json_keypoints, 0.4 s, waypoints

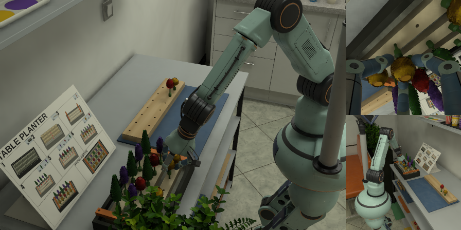R 402 371 129, 35 3 -94, 88 34 34, 31, tips 0 -25 146, 20 11 146, -21 12 146. Base. Camera 80 1215 981, 28 -76 -59, -94 -34 0
{"arm": {"points": [359.9, 367.3, 241.5, 379.5, 362.6, 120.5, 424.6, 380.1, 138.0], "thumb": [0.0, -24.9, 146.0], "index": [19.6, 11.2, 146.3], "middle": [-20.5, 11.7, 146.0]}, "base": [0.0, 0.0, 0.000]}

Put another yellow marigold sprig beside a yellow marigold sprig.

{"arm": {"points": [358.5, 367.8, 225.7, 384.7, 365.6, 107.1, 416.7, 378.1, 119.7], "thumb": [0.0, -17.2, 143.2], "index": [9.5, 4.5, 141.3], "middle": [-10.6, 6.7, 142.0]}}
